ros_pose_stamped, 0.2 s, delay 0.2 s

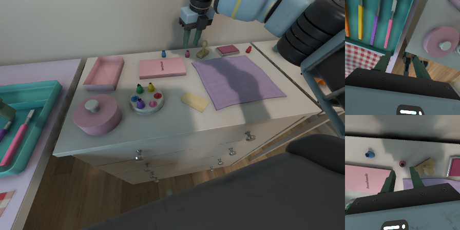R 718 -259 885, 18 4 -98, 16 -99 -1, 38. L 453 260 957, 1 0 -100, 0 -100 0, 60. Base. Head -18 55. Camera 228 -22 1142, 55 -18 -82, -31 -95 0
right_pose: {position: {x: 0.7181, y: -0.2592, z: 0.8850}, orientation: {x: -0.993, y: -0.079, z: -0.091, w: 0.014}}
right_gripper: {position: 0.0384}
left_pose: {position: {x: 0.4535, y: 0.2600, z: 0.9572}, orientation: {x: -1.000, y: -0.002, z: -0.004, w: 0.002}}
left_gripper: {position: 0.0601}
base: {forward: 0.0000, left: 0.0000, turn_left: 0.000}
head: {pan: -0.314, tilt: 0.960}

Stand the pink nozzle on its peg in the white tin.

right_pose: {position: {x: 0.7293, y: -0.2587, z: 0.8703}, orientation: {x: -0.992, y: -0.080, z: -0.092, w: 0.013}}
left_pose: {position: {x: 0.4535, y: 0.2601, z: 0.9572}, orientation: {x: -1.000, y: -0.002, z: -0.004, w: 0.002}}
